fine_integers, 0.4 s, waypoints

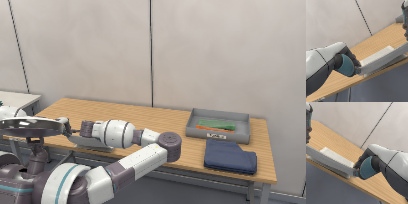R 690 -22 954, 36 4 -93, 93 2 36, 0, tips 22 46 154, 29 64 155, 6 63 154. L 688 208 950, 38 -5 -92, -93 -2 -38, 0, tips 22 -47 154, 31 -63 155, 6 -61 154. Base. Camera -588 -736 1799, 88 26 -40, 27 -96 -2
69035,-2195,95394,20013,20659,4234,0,2177,4606,15398,2943,6384,15525,564,6318,15408,68831,20823,95049,-20358,20218,-4521,0,2211,-4720,15409,3076,-6337,15521,586,-6100,15399,0,0,0

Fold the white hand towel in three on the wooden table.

68676,-2156,95394,20011,20659,4238,55,2360,6760,14645,2878,4920,14953,676,5701,15178,68683,20808,95048,-20359,20214,-4524,0,2355,-6847,14661,2898,-4799,14964,668,-5587,15199,-8,2,0
